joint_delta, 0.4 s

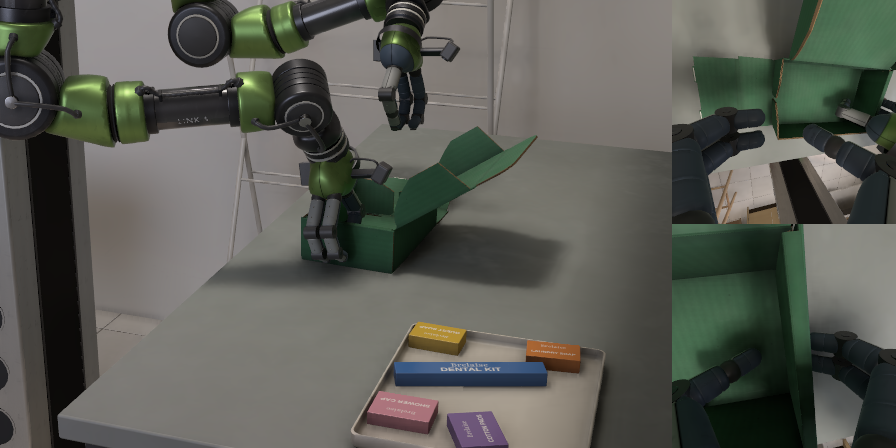R joints -19 -13 107 26 -71 111, 408 -84 8, 16 -14 -98, -17 -98 11, 40, tips 0 -29 130, 12 28 131, -12 28 131. L joints 4 -1 112 58 -108 96, 447 120 136, 7 -25 -96, -16 -96 24, 34, tips 0 26 129, 12 -25 130, -12 -25 131. Torso joints 718. Base. Camera 701 -1410 558, -21 91 -35, 97 23 2

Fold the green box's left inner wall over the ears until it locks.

R493504484487505505512t500488505i500501500m500499500 L521509474487485476506t500504500i500496500m500495500 T499 B500500500
